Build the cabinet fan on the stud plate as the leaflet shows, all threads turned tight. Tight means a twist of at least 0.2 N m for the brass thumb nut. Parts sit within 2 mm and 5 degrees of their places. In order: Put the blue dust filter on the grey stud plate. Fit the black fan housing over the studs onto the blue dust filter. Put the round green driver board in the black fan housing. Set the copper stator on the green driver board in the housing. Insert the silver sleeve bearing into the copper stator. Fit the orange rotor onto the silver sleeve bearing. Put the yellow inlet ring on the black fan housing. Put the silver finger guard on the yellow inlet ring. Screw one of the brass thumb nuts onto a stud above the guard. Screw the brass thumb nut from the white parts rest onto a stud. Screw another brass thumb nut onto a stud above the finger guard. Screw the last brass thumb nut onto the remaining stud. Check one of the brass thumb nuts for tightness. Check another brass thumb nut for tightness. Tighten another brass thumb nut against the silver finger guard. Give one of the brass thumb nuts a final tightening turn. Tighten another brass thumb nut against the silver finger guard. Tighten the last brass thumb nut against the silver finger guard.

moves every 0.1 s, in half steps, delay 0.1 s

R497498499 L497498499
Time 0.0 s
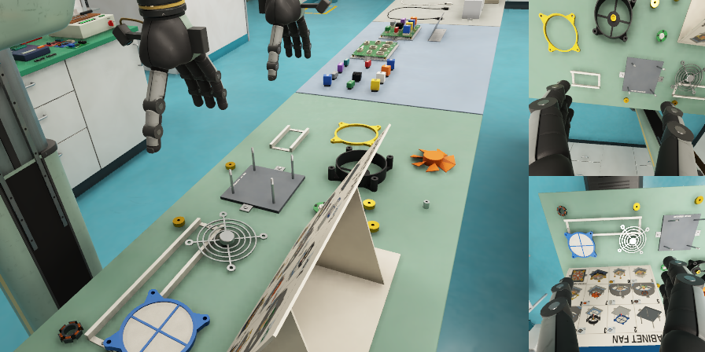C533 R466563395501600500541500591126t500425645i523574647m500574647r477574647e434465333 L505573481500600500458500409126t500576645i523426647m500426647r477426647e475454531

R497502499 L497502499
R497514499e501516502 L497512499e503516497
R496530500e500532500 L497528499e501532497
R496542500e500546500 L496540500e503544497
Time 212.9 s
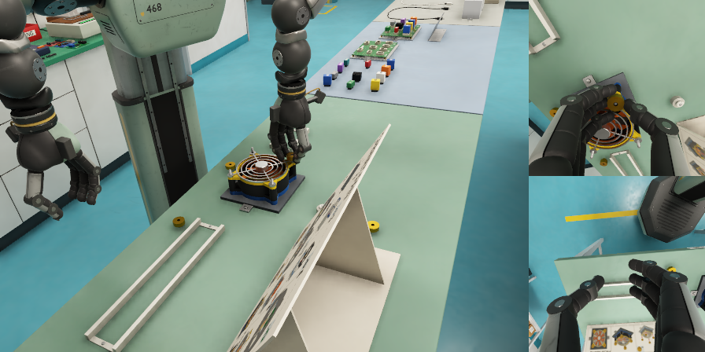C533 R408600398500600500546500589036t500472645i523525646m500526646r477526647e339515410 L506622464498600503545504411019t500518645i523490645m500481648r477490645e553508505

L502498506497614499500t500496499m500508498
L501498504497612499500t500496499i500498501r500498501
L501500504497614499500m500509498e478474483
L501500504497614499500i500499500
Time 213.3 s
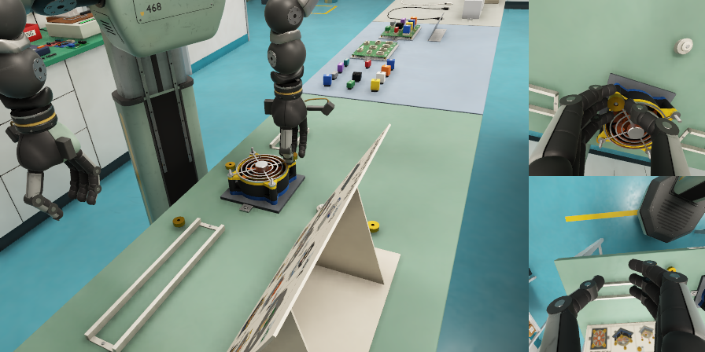C533 R408600398500600500546500589036t500472645i523525646m500526646r477526647e339515410 L506622465501600504463504407020t500519645i523489646m500481648r477489645e549503501

L503498501497614499500m500508498e493496494
L503500501497614499500t500496499i500499500m500507498
L503500501498614501500e509512505
L503500501497614499500t500497499r500499500e518528512
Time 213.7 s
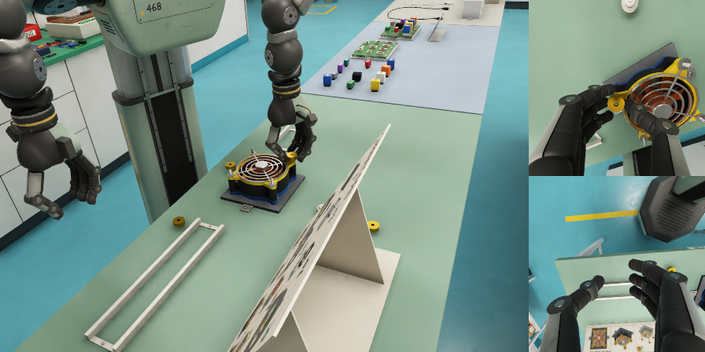C533 R409600398500600500546500589036t500472645i523525646m500526646r477526647e339515410 L506622465504600501406504466020t500519645i523489646m500481648r477489646e547500499

L503500501497614499500e519520514
L503498501497612499500
L501500504499612498500t500494498m500506498
L499500503498606501500t500494498m500506498r500501500
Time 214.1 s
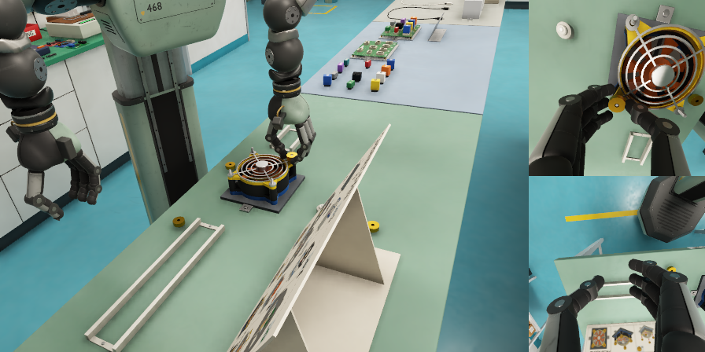C533 R409600398500600500546500589036t500472645i523525646m500526646r477526647e339514410 L506622465504600498412504548020t500520645i523488646m500482648r477488646e549502501

L499500503498568501500t500493498
L501498502498524501500i500501500m500507498
L501498502
Lt500494498
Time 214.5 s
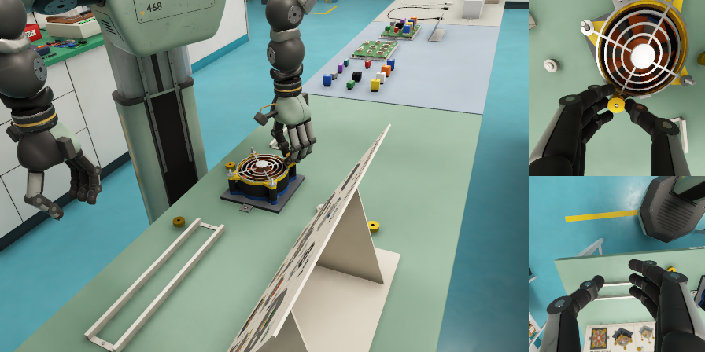C533 R409600398500600500546500589036t500472645i523525646m500526646r477526647e339515410 L506622465502600497439504579020t500519645i523488646m500481648r477489646e549500502

Lt500496499m500505499
L501498502500496500500t500499500m500502500
L501498502500490500500t500501500i500499500m500499500
L501500502500482500500i500498500r500499500
L501500502500468500500t500501500m500499500r500498500
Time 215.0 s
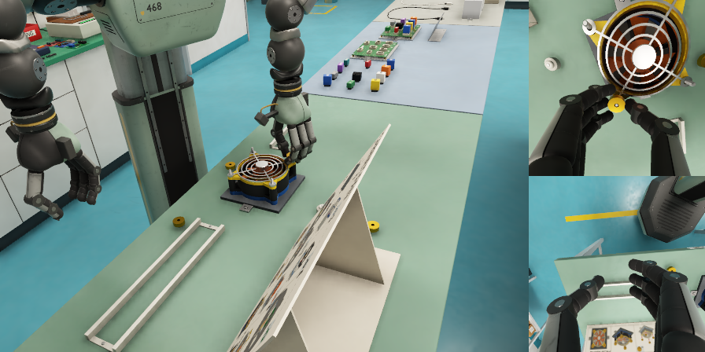C533 R408600398500600500546500589036t500472645i523525646m500526646r477526647e339515410 L506622465502600497436504577021t500520646i523489646m500481648r477489646e549500502

L501500502502434499500i500498500m500499500e500508496
L498500501502402499500t500503500i500496500m500497500r500496500
L497498499500386500500t500507499i500491500m500494499r500491500
L497498493498384501500t500509500i500491501m500496499r500491501
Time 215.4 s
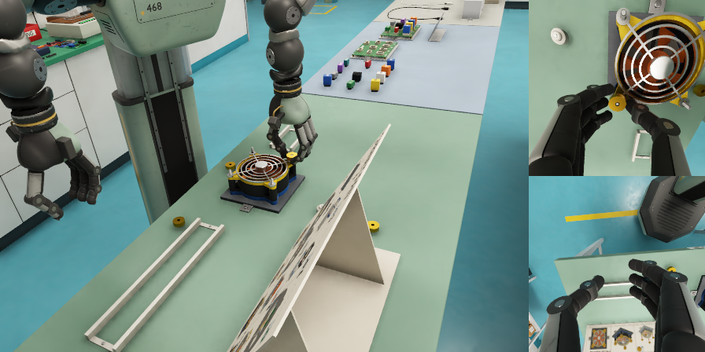C533 R409600398500600500546500589036t500472645i523525646m500526646r477526647e339515410 L507622466504600499408504540023t500520645i523486646m500479648r477487646e549502501

L502502499503384501500t500506500i500493501m500498499r500492501e507524501
L503500501503386501500t500501500
L501500504502384499500t500499500i500498500
L504500505502384499500t500498500
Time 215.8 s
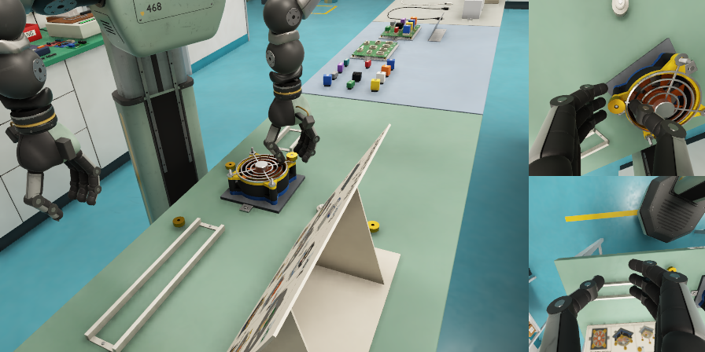C533 R408600397500600500546500589036t500472645i523525646m500526646r477526647e339515410 L506622464503600502410504456034t500528645i523478647m500476647r477478647e551507502

L504500505502386499500t500498500e510520509
L503500503502384499500
L504500505502384499500
L502500506502384499500t500499500
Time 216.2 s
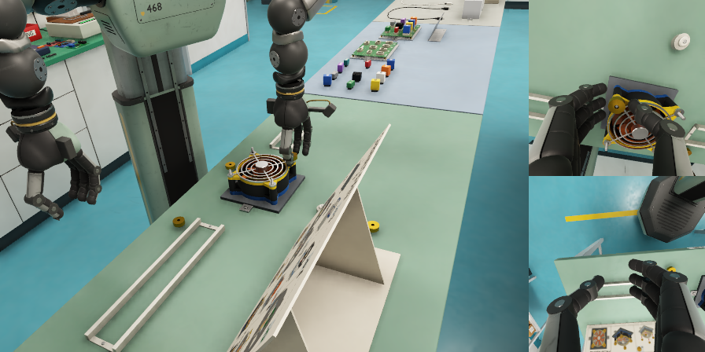C533 R409600398500600500546500589036t500472645i523525646m500526646r477526647e339515410 L507622465501600504474504404032t500526645i523477646m500476647r477477647e554512504

L502498506502386499500e513522516
L500498506502384499500
L501500508502384499500e511520517
L500500506500386500500e512516519
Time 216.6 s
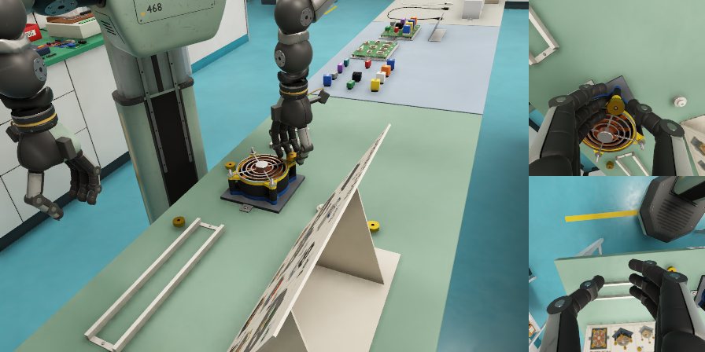C533 R409600398500600500546500589036t500472645i523525646m500526646r477526647e339515410 L507622465498600504557504418031t500525645i523477646m500476647r477477647e557518508

L498498505500386500500
L496498506502384499500
L496500506502386499500
Re503498497 L497500503502386499500e503516507
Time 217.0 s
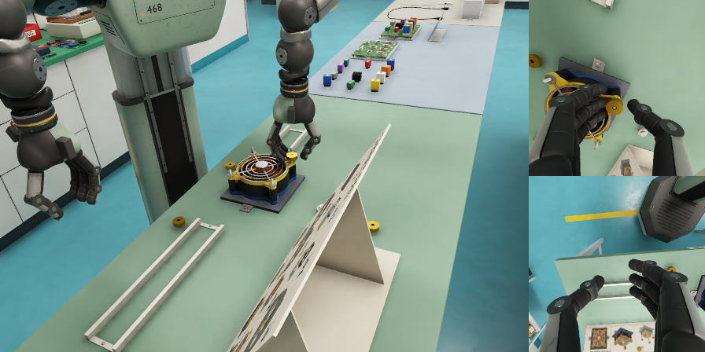C533 R409600398500600500546500589036t500472645i523525646m500526646r477526647e339515410 L506622466496600501599504490031t500525645i523477646m500476647r477477647e559522512

L495498504500386500500e502498499
L494498502500384500500e498492494
L494500502503386501500
L495498498501386502500e496498491
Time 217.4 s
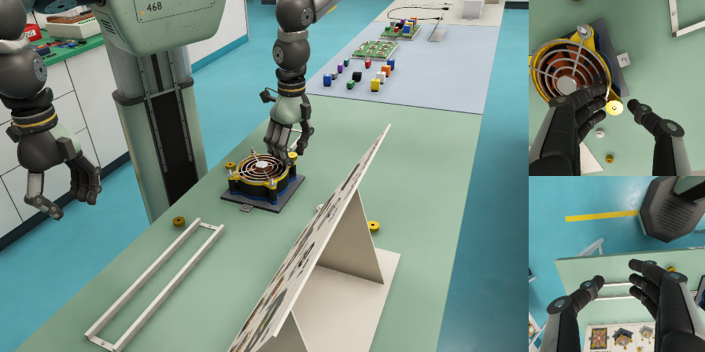C533 R408600398500600500546500589036t500472645i523525646m500526646r477526647e339515410 L505622466497600497573504568031t500525645i523477646m500476647r477477647e560523512

L497500497500384500500e494488485
L499498498502392499500
L498498501502432499500e496500491
L499500503500474500500
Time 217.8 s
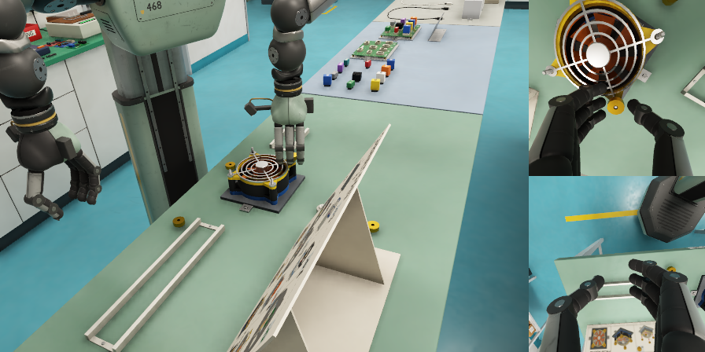C533 R409600398500600500546500589036t500472645i523525646m500526646r477526647e339515410 L505622465500600496499504600031t500525645i523477646m500476647r477477647e559523510

hold
hold
hold
hold
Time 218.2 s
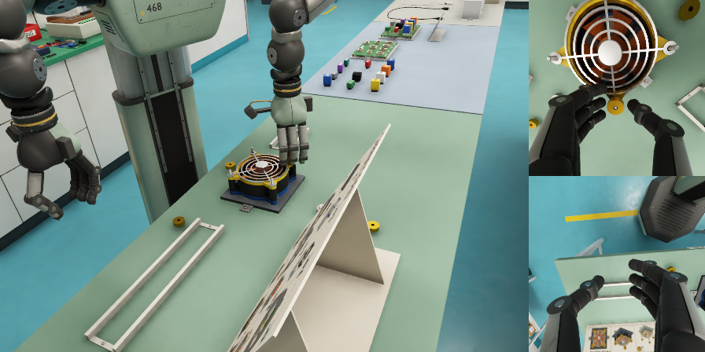C533 R408600398500600500546500589036t500472645i523525646m500526646r477526647e339515410 L505622465500600496487504599031t500525645i523477646m500476647r477477647e558522510

hold
L501500502
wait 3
Lt500497500i500503500m500504500r500504500
Lt500493500i500507500m500507500r500507500
Lt500490500i500510500m500510500r500510500
Lt500497500i500501500m500501500r500501500
Lt500495498i500501499m500503498r500502499
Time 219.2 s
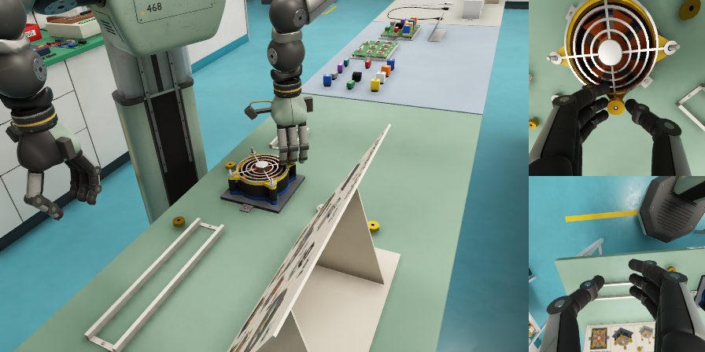C533 R408600398500600500546500589036t500472645i523525646m500526646r477526647e339515410 L505622465500600496487504599021t500520645i523482647m500481647r477482647e558523510

Lt500488495i500503498m500508497r500504498
Lt500481491i500508497m500512496r500509496
Lm500512496
L501498502500502500500t500482492i500507498m500514496r500507498
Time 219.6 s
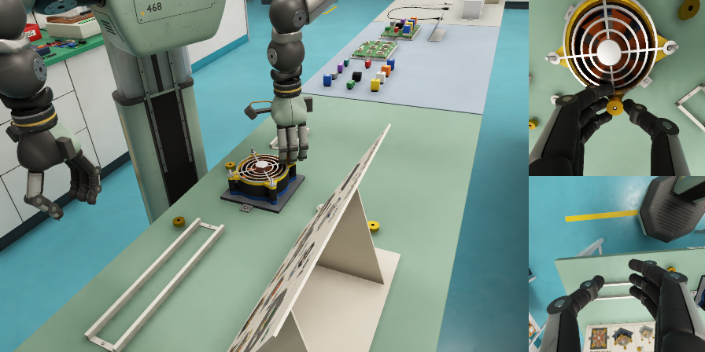C533 R409600398500600500546500589036t500472645i523525646m500526646r477526647e339515410 L505622465500600496487504599019t500517644i523488644m500480647r477489644e558523510

L500498500500508500500m500515495
L502498499498520501500m500516495
L503498501498534501500t500483493i500502500m500518495
L501496502497560499500m500518494
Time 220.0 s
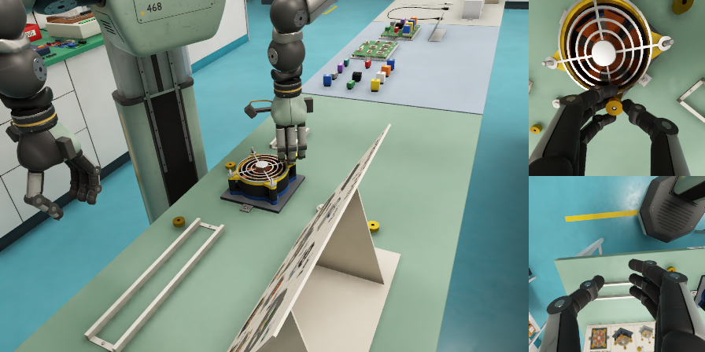C533 R409600398500600500546500589036t500472645i523525646m500526646r477526647e339515410 L505622466499600496498504600018t500516643i523493643m500480647r477494643e559523510

L501498504497592499500r500501500e497484499
L503498503498610501500i500501500m500519494r500502500
L501496504500616500500
L500498504500620500500e499480496
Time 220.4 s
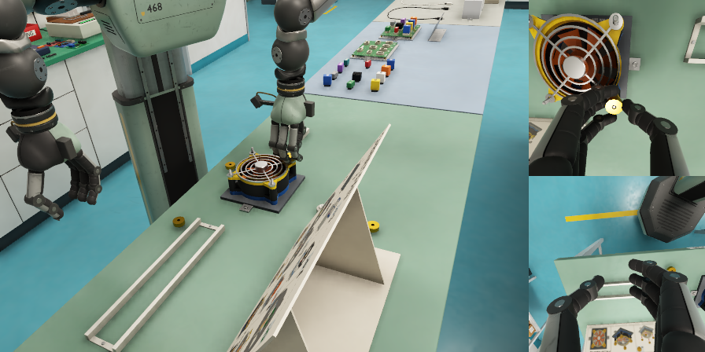C533 R409600398500600500546500589036t500472645i523525646m500526646r477526647e339516410 L506622466497600497561504579018t500515644i523494643m500479647r477495643e559520511

L501500504498622501500
L501500504498618501500e491478489
L501500504500618500500
L501500504500620500500
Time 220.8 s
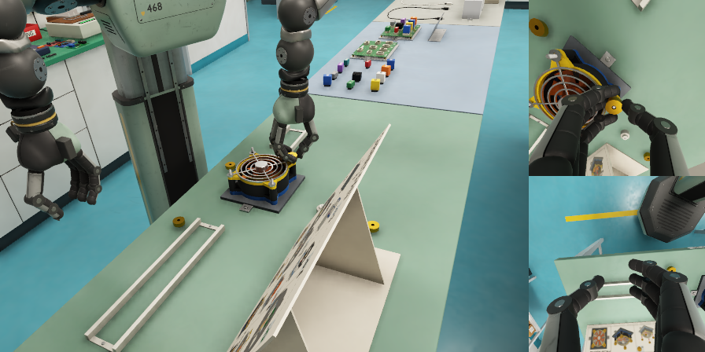C533 R409600398500600500546500589036t500472645i523525646m500526646r477526647e339515410 L507622466496600499600504504018t500515644i523494643m500479647r477495643e559516511

L501498504499620498500t500483492i500501499m500521493r500501499
L501498504497618499500e484472481
R500496504 L501498504498622501500
L501498504500618500500
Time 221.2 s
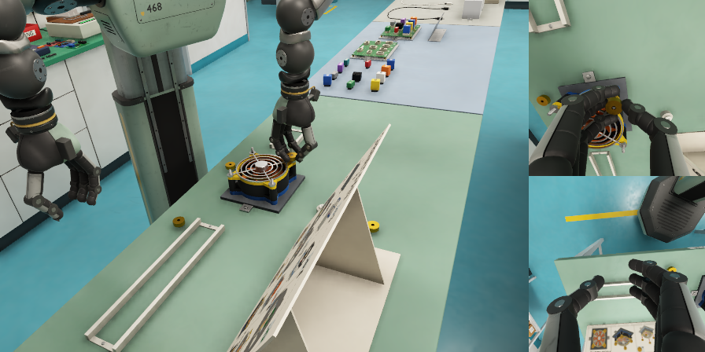C533 R408601397500600500546500589036t500472645i523525646m500526646r477526647e339515410 L507622465497600502567504426018t500515644i523495642m500479648r477496642e556511507

L501498502499620498500e476470473
L501498502497620499500
L501498502497620499500
L501498502497620499500
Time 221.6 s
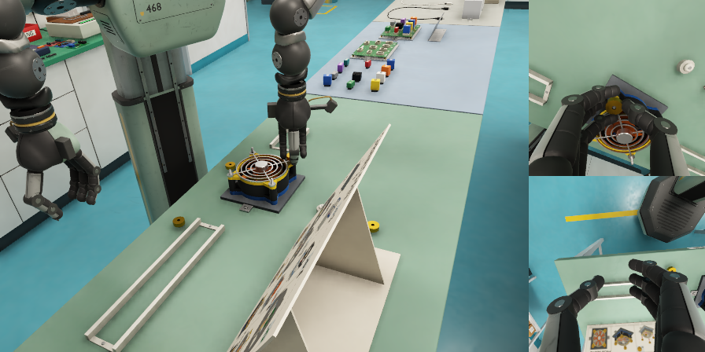C533 R408600398500600500546500589036t500472645i523525646m500526646r477526647e339515410 L507622464500600504486504401018t500515644i523495642m500479648r477496642e551505502

L501498502497620499500e475472480
L501498502497620499500e484484487
L501498502497620499500e493496494
L501498502497592499500t500483493i500500501m500522492r500498502
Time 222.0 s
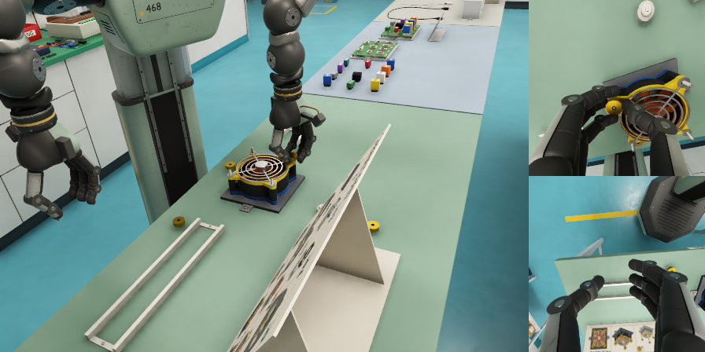C533 R408600398500600500546500589036t500472645i523525646m500526646r477526647e339515410 L506622464503600502415504448018t500515644i523495642m500479648r477497642e547501499

L503498501499546498500
L504498500
L506498500500504500500
hold
